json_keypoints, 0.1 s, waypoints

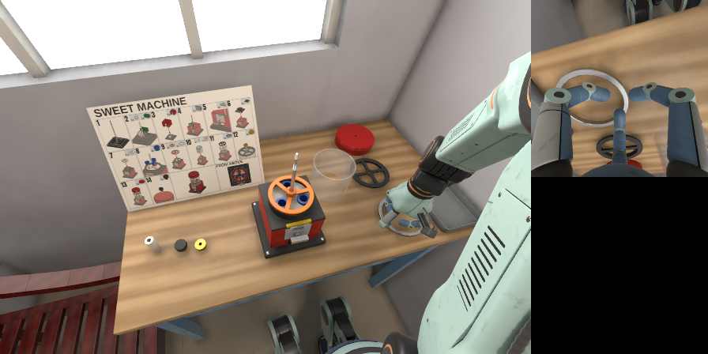R 262 -235 31, 1 0 -100, 71 70 0, 30, tips 0 -23 133, 20 11 133, -20 12 133. Base. Camera 63 189 619, 59 -17 -79, -28 -96 0
{"arm": {"points": [261.1, -235.4, 150.9, 244.1, -253.0, 30.8, 279.6, -217.9, 31.0], "thumb": [0.0, -23.0, 132.8], "index": [20.0, 11.2, 133.0], "middle": [-19.8, 11.6, 132.6]}, "base": [0.0, 0.0, 0.000]}

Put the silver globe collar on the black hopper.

{"arm": {"points": [261.3, -236.4, 128.1, 244.4, -253.4, 7.9, 280.6, -218.6, 8.3], "thumb": [0.0, -23.5, 132.8], "index": [20.2, 11.1, 132.9], "middle": [-20.1, 11.1, 132.6]}, "base": [0.7, -0.5, 0.000]}
